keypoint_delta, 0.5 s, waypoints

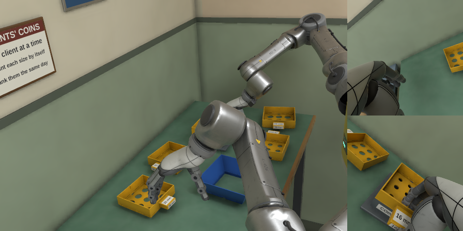R 175 734 1344, -1 100 1, -87 -2 49, 32, tips 14 26 134, 26 74 135, 7 75 135, -11 47 60. L -38 566 725, 0 100 0, 99 0 -15, 104, tips 9 10 133, 25 -112 135, 6 -113 135, -11 -113 131. Base. Camera 807, -4 44 90, 100 10 0

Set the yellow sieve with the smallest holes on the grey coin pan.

R500500500505500498497499502t500497500i500503500m500503500r500500500 L500500500 B500500500
